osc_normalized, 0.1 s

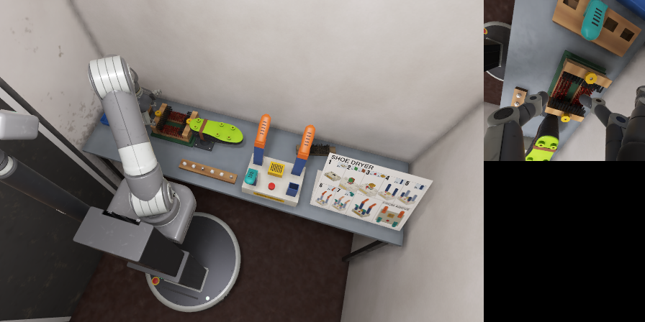R 502 269 200, 9 -11 -99, 94 35 4, 57, tips 0 -41 176, 30 124 157, 0 39 178, -30 124 157. Base. Camera -163 -384 1368, 42 13 -90, 29 -96 -1

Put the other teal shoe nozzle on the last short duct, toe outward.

[0.013, 0.174, -0.030, -0.009, -0.007, -0.100, 0.25, 0.000, 0.000, 0.000, 0.000, 0.000, 0.000, 0.000, 0.000, 0.000, 0.000, 0.000, 0.000, 0.000, 0.000, 0.000]
